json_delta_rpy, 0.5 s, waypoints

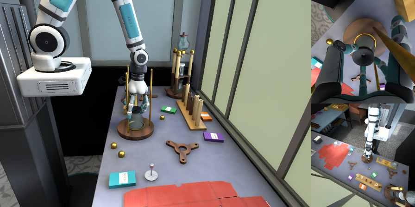R 375 14 123, -8 -3 -100, 99 -9 -8, 53, tips 0 -33 146, 97 -31 142, 20 28 146, -21 29 146, -89 -29 145. Base. Camera 298 -767 531, 20 88 -43, 98 -20 4

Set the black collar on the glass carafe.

{"arm": {"position": {"x": 0.4, "y": -0.3, "z": -4.5}, "rotation": {"roll": 0.0, "pitch": -0.1, "yaw": 0.0}, "grip": 0.24, "thumb": {"thumb_x": 0.0, "thumb_y": 5.0, "thumb_z": -1.0}, "index": {"index_x": -0.3, "index_y": 0.1, "index_z": 0.2}, "middle": {"middle_x": -2.1, "middle_y": -4.1, "middle_z": -1.2}, "ring": {"ring_x": 3.1, "ring_y": -4.2, "ring_z": -1.2}, "little": {"little_x": -0.8, "little_y": 0.1, "little_z": 0.2}}, "base": {"forward": -0.1, "left": 0.0, "turn_left": 0.0}}
